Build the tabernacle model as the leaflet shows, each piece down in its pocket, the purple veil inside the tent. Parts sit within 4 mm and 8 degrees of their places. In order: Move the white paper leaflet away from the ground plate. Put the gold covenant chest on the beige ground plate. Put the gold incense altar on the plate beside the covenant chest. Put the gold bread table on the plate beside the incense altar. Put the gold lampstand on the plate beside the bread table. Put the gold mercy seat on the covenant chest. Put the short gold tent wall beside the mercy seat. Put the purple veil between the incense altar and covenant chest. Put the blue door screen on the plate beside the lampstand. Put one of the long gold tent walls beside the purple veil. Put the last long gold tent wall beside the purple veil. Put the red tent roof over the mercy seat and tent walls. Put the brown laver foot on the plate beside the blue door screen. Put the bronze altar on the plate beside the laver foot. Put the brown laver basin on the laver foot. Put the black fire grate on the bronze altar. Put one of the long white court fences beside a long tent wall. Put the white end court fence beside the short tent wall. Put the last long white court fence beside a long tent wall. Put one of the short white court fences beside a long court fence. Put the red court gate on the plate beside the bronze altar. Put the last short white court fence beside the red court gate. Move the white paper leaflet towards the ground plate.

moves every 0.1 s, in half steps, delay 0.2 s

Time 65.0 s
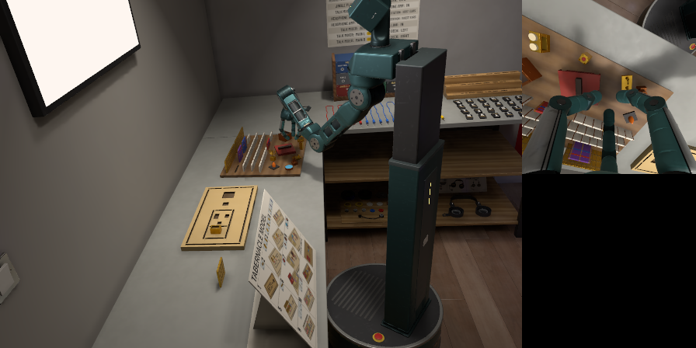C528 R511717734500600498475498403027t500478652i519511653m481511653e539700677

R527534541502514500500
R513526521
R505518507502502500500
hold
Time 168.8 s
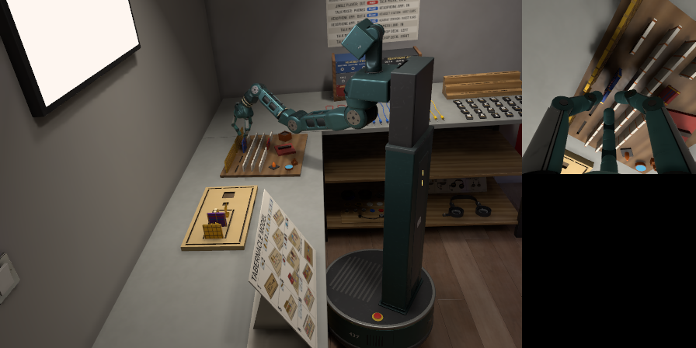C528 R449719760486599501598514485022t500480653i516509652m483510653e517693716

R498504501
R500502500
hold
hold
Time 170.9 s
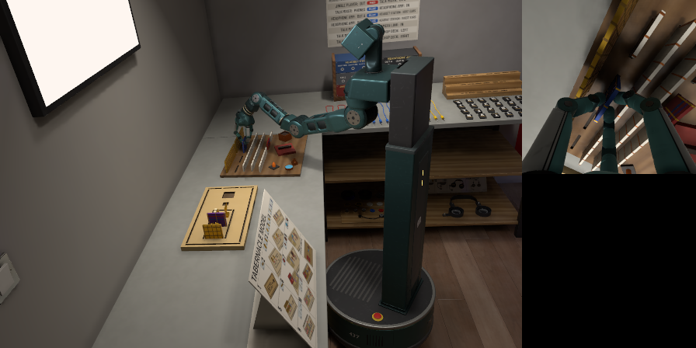C528 R449729761487599502598514484014t500486653i514508653m487508653e519698715

Ri494497499m507496499
Ri494497499m507496499
Ri495497499m502499499
Rt500503499i498499499m504498498
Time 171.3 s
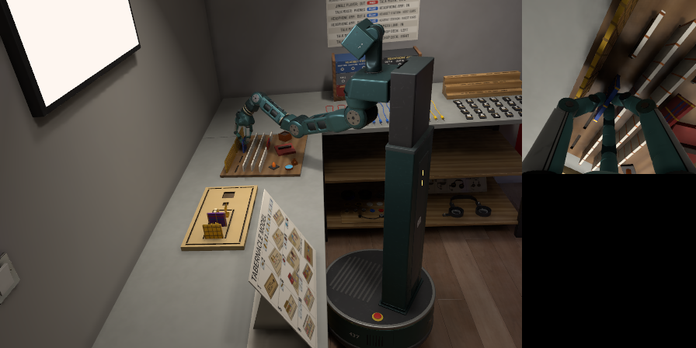C528 R449729761487599502598514484007t500485653i509505653m491505654e519698715

Rt500507497i494497496m507496495
Rt500510496i490495494m512493493
Rt500511495i489494493m513493492
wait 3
R500494500
R500488500
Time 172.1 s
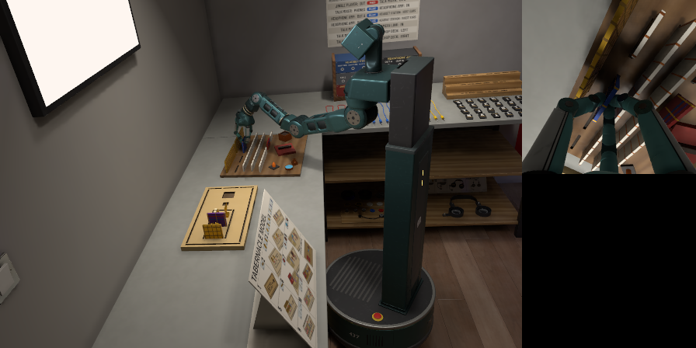C528 R449729761487599502598514484003t500486653i507504652m494504652e519698715

R500480500
R502476499
R502476499
R500480500
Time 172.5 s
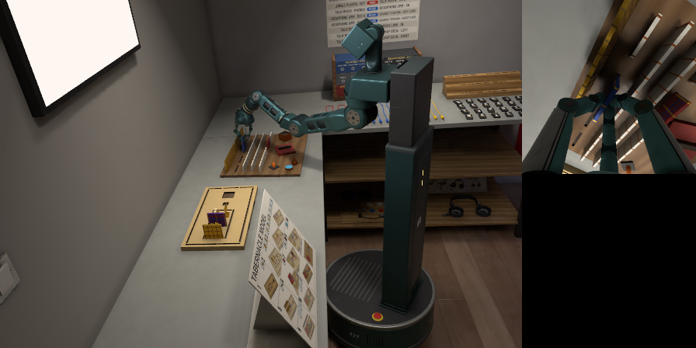C528 R449726761487599502598514484003t500486653i507504652m494504652e519697715

R500486500
R500492500
hold
R500498500
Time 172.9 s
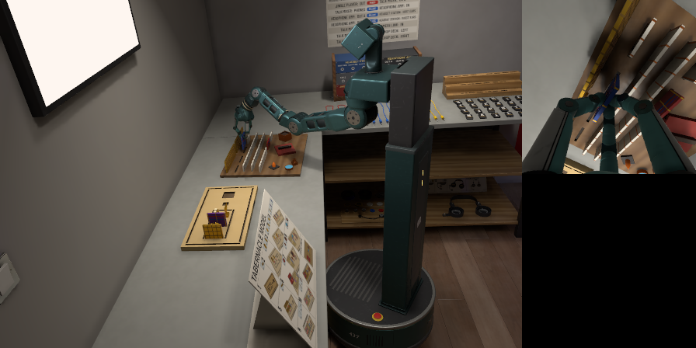C528 R449723761486599502598514484003t500486653i507504652m494504652e518695716

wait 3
R499490498
R499480494500498500500
R497468479500490500500
R494462457500482500500
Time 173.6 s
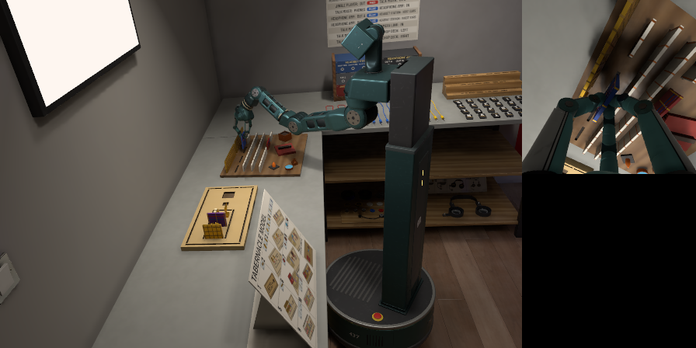C528 R449722761487599502598514484003t500486653i507504652m494504652e518694716

R490462432501474497500
R486468409501468497500
R484474398499464498500
R484480393498462497500
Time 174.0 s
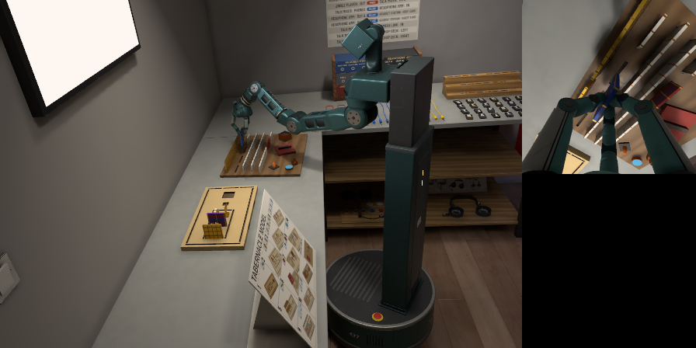C528 R448714752487599501599513496003t500486653i507504652m494504652e515693714

R484486393500462496500
R484490393498464497500
R484492393499464498500
R484494393499464498500
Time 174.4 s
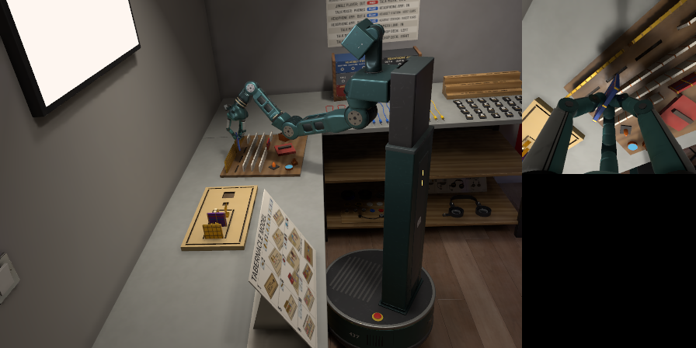C528 R444709730489599498597511523003t500486653i507504652m494504652e510695706

R486496392499466498500
R486498392499466498500
R486500392497464499500
R484500393497464499500
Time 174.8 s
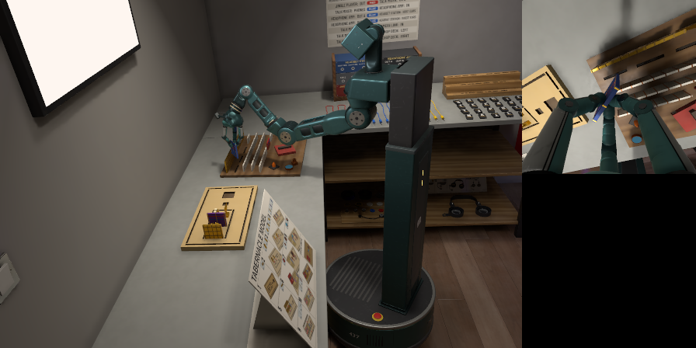C528 R441708706491599495587510548003t500486653i507504652m494504652e505697696

R487502394499466498500
R487504394499466498500
R487506394497464499500
R487506394498464501500
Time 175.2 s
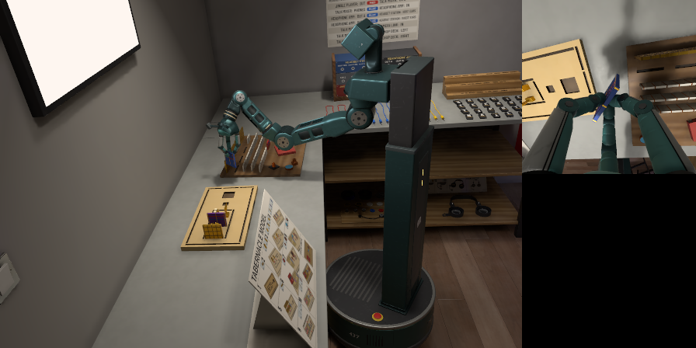C528 R438708683493600493572510569003t500486653i507504652m494504652e501697684

R487508394498464501500
R487510394498464501500
R487514394498464501500
R488520396498466501500
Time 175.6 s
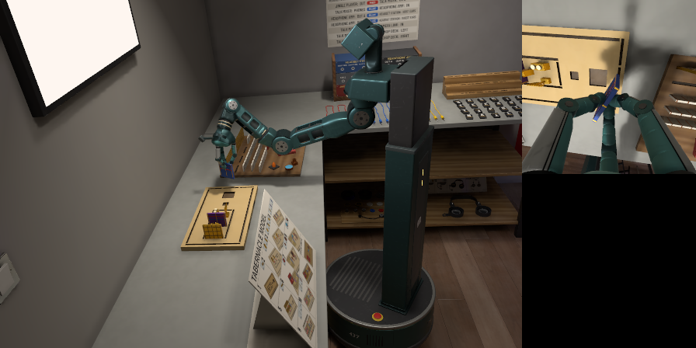C528 R435710660496599491550510586003t500486653i507504652m494504652e497695672

R489526398498466501500
R489532402498466501500
R492534423499472503500
R496534449499480503500
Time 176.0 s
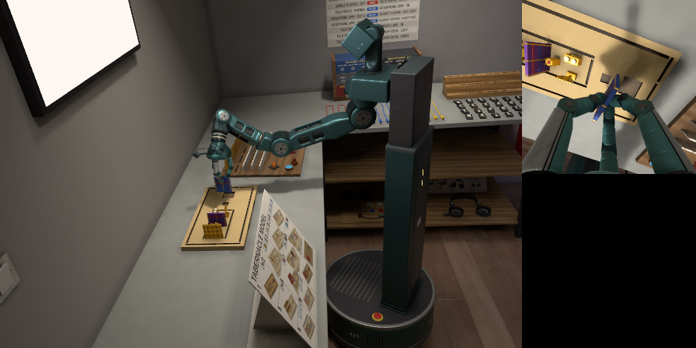C528 R432715637499599489526511596003t500486653i507504652m494504652e495692660

R498528476498490501500
R499516494
R500508500
R500504500
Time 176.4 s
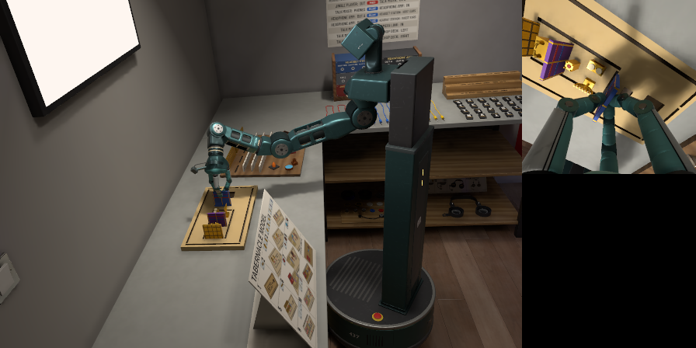C528 R431722624499599489510511599003t500486653i507504652m494504652e495689653

hold
hold
hold
hold
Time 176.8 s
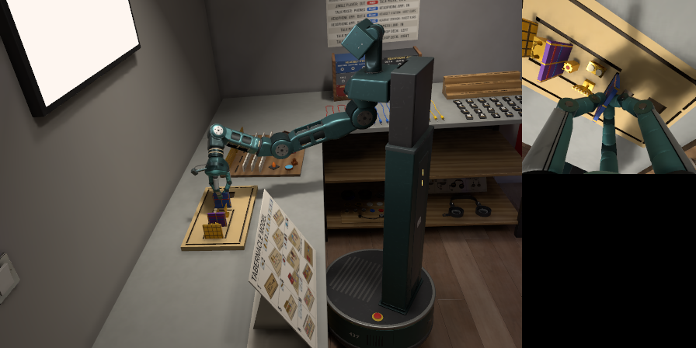C528 R431723624499599488510512599003t500486653i507504652m494504652e495690653

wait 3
R502502499
R502506499498498501500
R500510500
R498510501
R500510500
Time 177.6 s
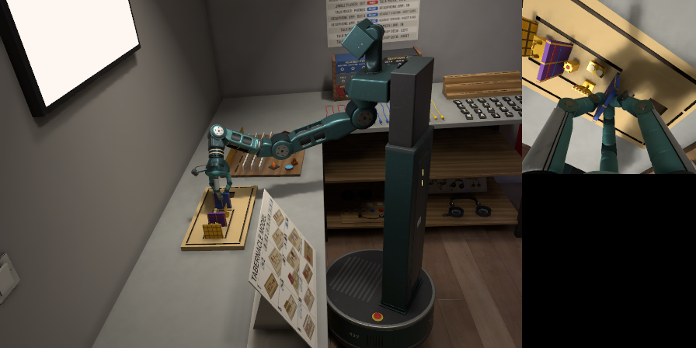C528 R431724624499599488510512599003t500486653i507504652m494504652e495691653

R501508502
R500508500
R500510500
R502510499
